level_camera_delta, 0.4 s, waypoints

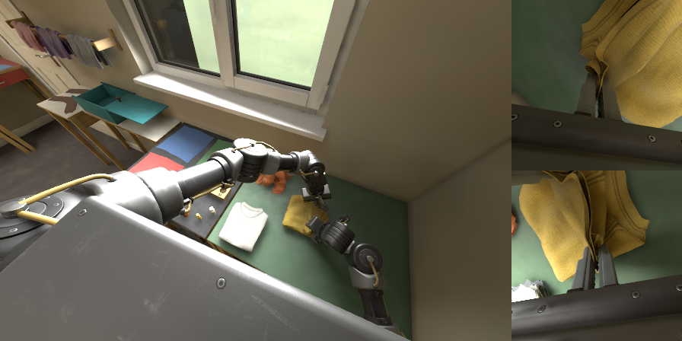R 241 719 240, -3 90 44, 74 31 -59, 7. L 287 722 356, 35 94 1, -94 35 2, 6. Base. Head 22 53. Camera 787, 0 80 60, 100 0 0

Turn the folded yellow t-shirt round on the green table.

R504522498499495502501 L503521498499500496502 B500500501 E499500
